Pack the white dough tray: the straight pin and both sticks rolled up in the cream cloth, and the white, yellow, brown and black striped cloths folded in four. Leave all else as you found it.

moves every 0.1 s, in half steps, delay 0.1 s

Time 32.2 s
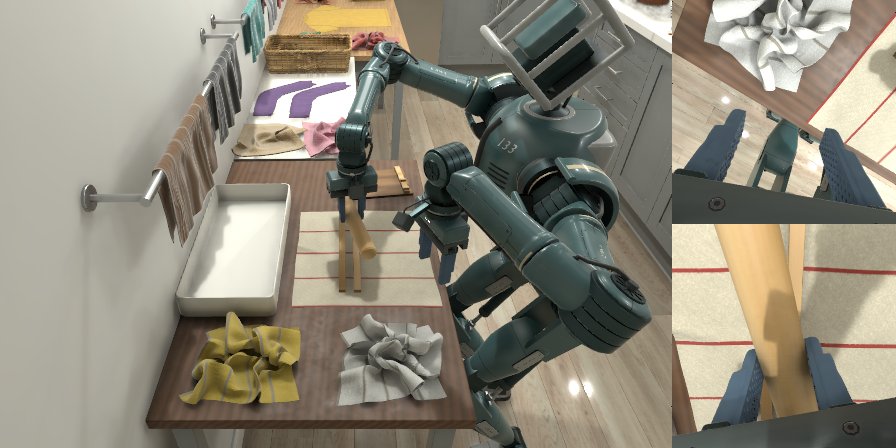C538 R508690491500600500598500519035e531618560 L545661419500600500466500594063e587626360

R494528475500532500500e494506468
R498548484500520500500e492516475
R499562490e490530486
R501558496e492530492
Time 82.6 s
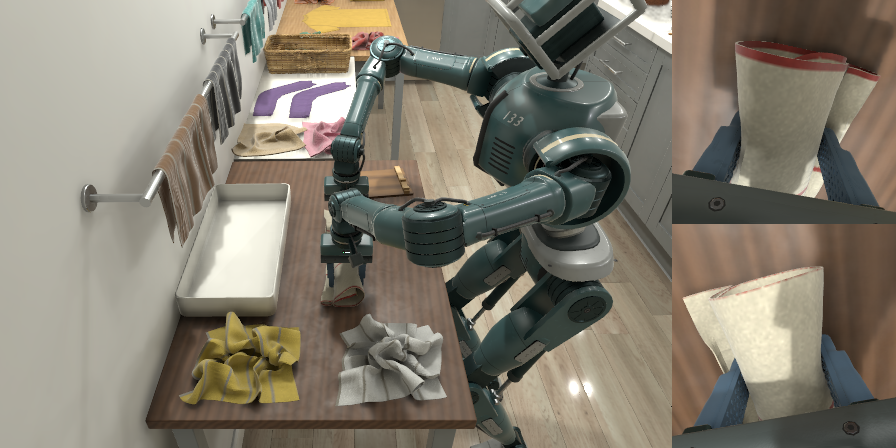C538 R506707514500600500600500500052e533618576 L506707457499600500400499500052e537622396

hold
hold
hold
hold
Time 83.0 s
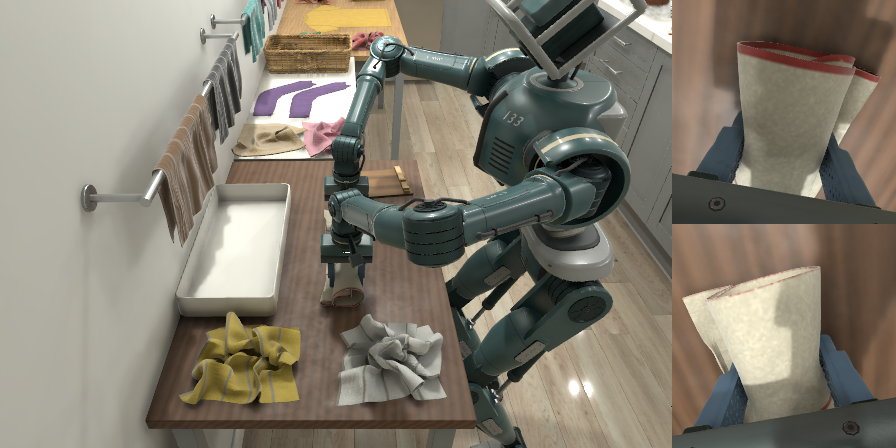C538 R506707514500600500600500500052e533618576 L506707457499600500400499500052e537622396

hold
hold
hold
R500500500500500500493 L500500500500500500493
hold
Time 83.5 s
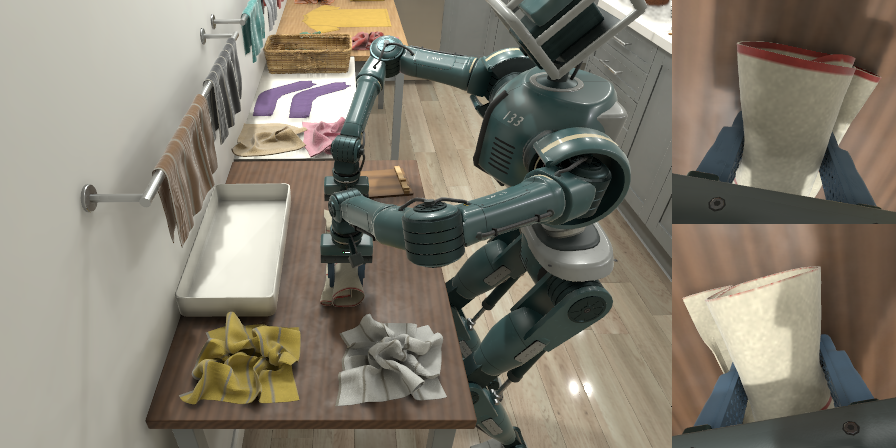C538 R506707514500600500600500500051e533618576 L506707457499600500400499500051e537622396

hold
R500500500500500500493 L500500500500500500493
hold
R500500500500500500493 L500500500500500500493
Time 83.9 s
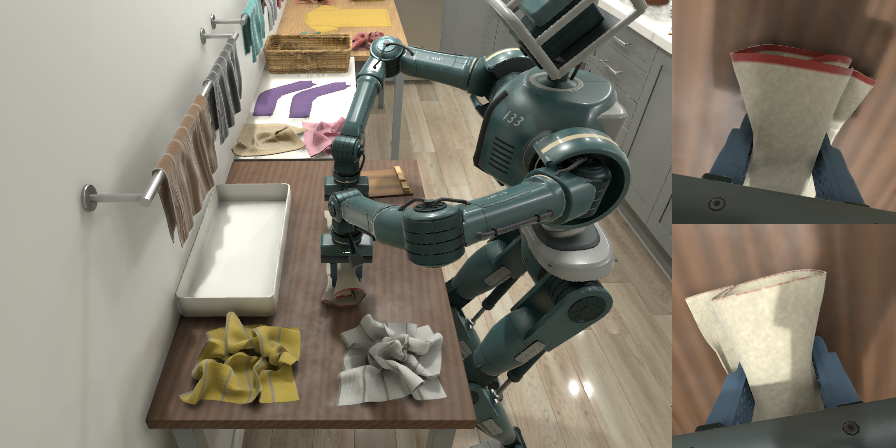C538 R506707514500600500600500500039e533618576 L506707457499600500400499500039e537622396

hold
R500500500500500500493
R500500500500500500504
L500500500500500500493
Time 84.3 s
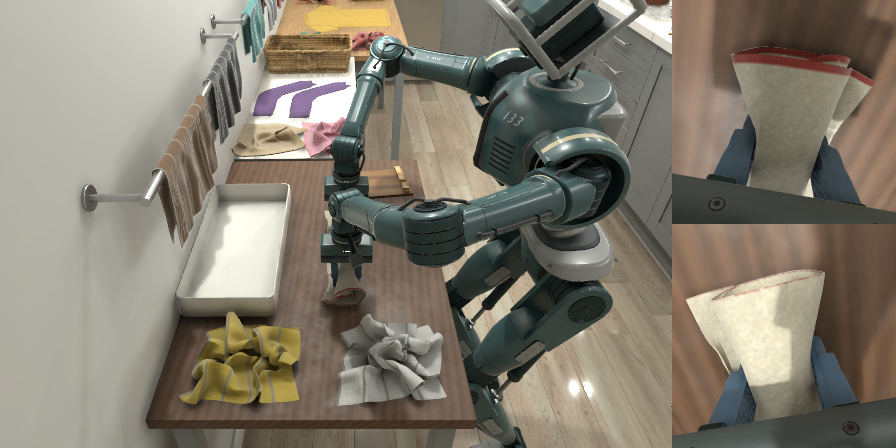C538 R506707514500600500600500500039e533618576 L506707457500600500400500500038e537622396

L500500500500500500504
hold
hold
hold
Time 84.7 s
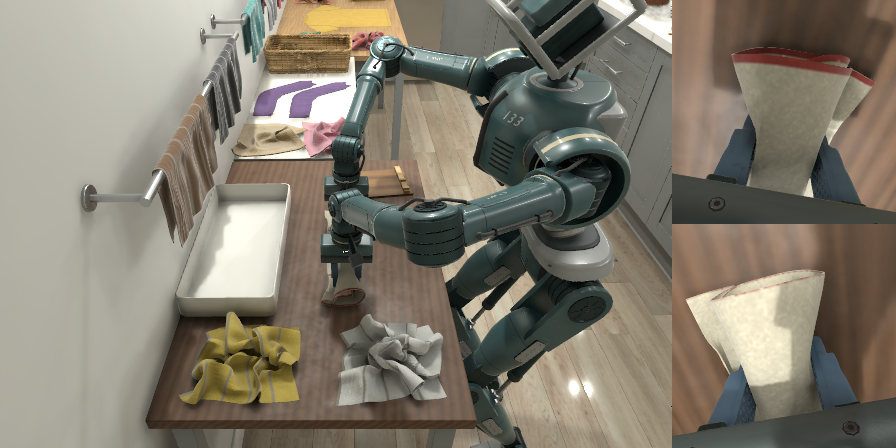C538 R506707514500600500600500500039e533618576 L506707457500600500400500500038e537622396

hold
hold
R500486500 L500486500
R500470500 L500472500
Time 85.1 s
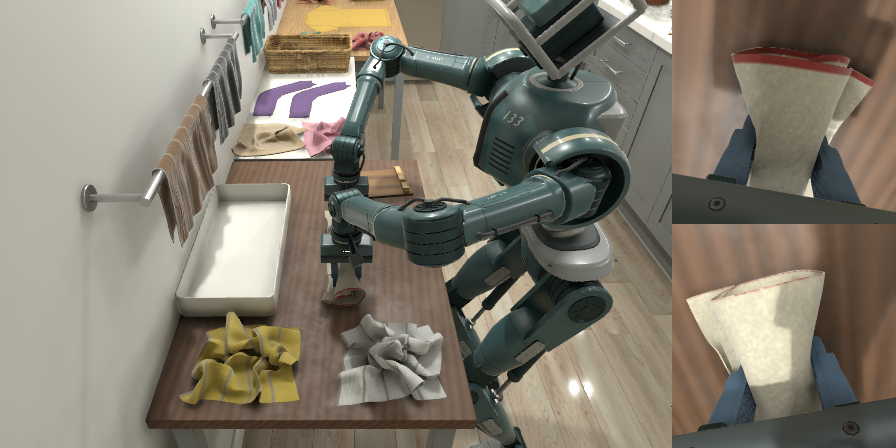C538 R506707514500600500600500500039e533618576 L506707457500600500400500500038e537622395

R498454500 L498454500
R498444500 L496442501
R492438500501500506500 L490438501499500504500
R486438501501500510500 L486440501501498510500
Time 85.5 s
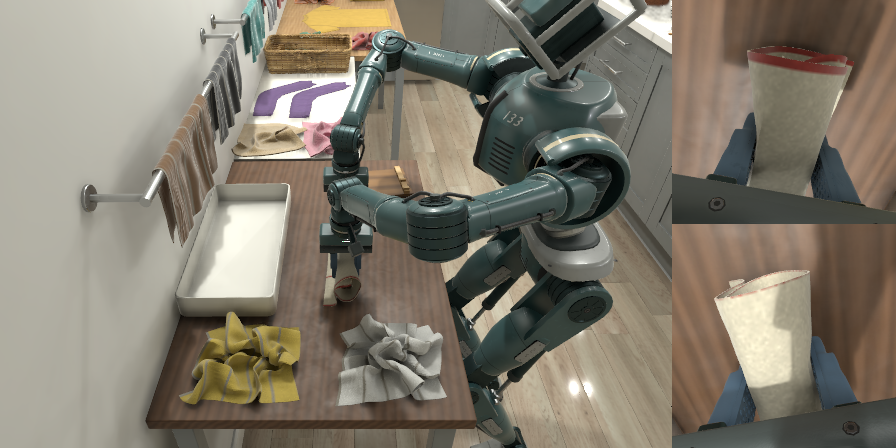C538 R505697514499600500600501500039e535612578 L505697457499600500400499500038e539617394

R480442501499500513500 L480442503501498512500
R474444502499500513500 L474442502499500513500
R466448502500500515500 L464448503500500515500
R458452504501500518500 L456454505501500518500
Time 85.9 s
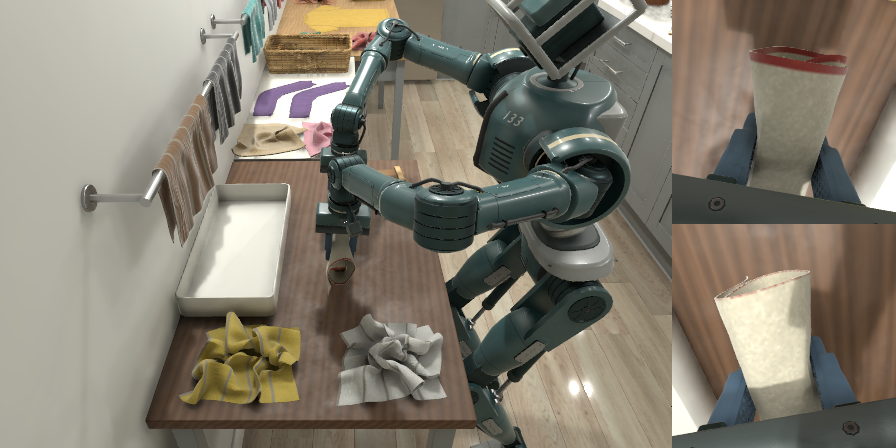C538 R500685515490600500600510500039e537606580 L500684458490599500401490500038e540611393

R450462504501500520500e505476497 L450462504501498520500e501478510
R443468504502500522500 L444466506500498523500
R441476504502500522500 L439474505499500521500
R441482504499498521500 L439482505501500518500
